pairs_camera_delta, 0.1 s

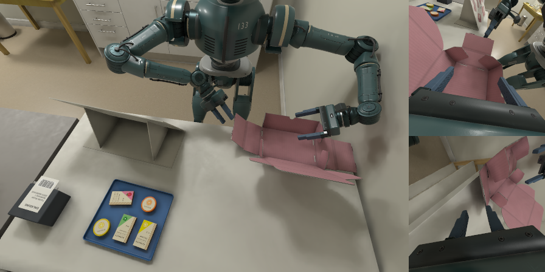R 97 -75 839, 61 75 26, 65 -28 -71, 40. L 372 -40 752, -83 17 53, 17 -82 54, 100. Base. Camera 738, -1 -55 -83

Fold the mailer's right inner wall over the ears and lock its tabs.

R: position x=+18 y=+8 z=-9 rotation rx=+0.4 ry=+0.0 rz=-0.9 | L: position x=+0 y=+0 z=+0 rotation rx=+0.0 ry=+0.0 rz=+0.0 | base forward=+0 left=+0 turn_left=+0.0
